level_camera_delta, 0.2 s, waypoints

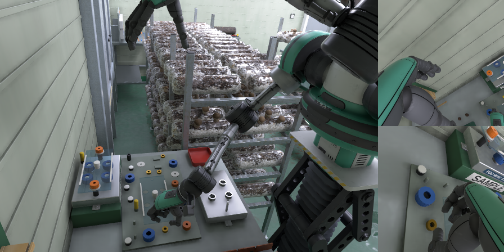R -35 679 564, 0 100 -1, -98 1 20, 16, tips 17 25 106, 17 69 108, 6 44 75, -10 40 66, -21 39 60. L -58 115 577, 0 100 0, 98 0 22, 96, tips 15 12 123, 21 -106 124, 4 -106 125, -13 -107 122, -28 -104 102. Base. Camera 720, 3 48 87, 100 -6 0

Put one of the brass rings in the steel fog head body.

R500506500500500500501t500500500i500500500m500500500r500500500l500500500 L500500500 B500500500
